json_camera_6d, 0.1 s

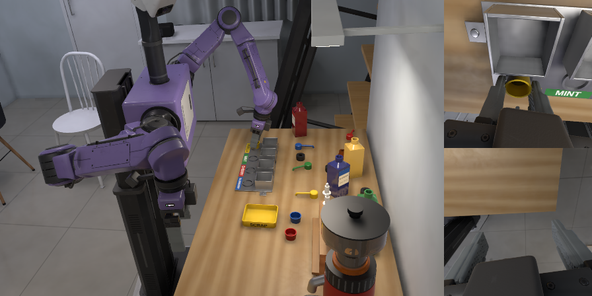R -90 181 914, 10 86 51, -5 51 -86, 94. L 138 -24 1726, -15 81 57, -31 51 -80, 35. Base. Camera 905, -10 -85 -51
{"right": {"position": [-0.090, 0.181, 0.914], "rotation": [0.994, -0.060, -0.092, -0.048, 0.514, -0.856], "gripper": 0.094}, "left": {"position": [0.138, -0.024, 1.726], "rotation": [0.940, 0.296, -0.171, -0.307, 0.514, -0.801], "gripper": 0.035}, "base": [0.000, 0.000, 0.000]}

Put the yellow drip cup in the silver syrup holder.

{"right": {"position": [-0.090, 0.181, 0.914], "rotation": [0.994, -0.060, -0.092, -0.048, 0.514, -0.856], "gripper": 0.094}, "left": {"position": [0.138, -0.020, 1.728], "rotation": [0.940, 0.296, -0.171, -0.307, 0.513, -0.801], "gripper": 0.033}, "base": [0.000, 0.000, 0.000]}
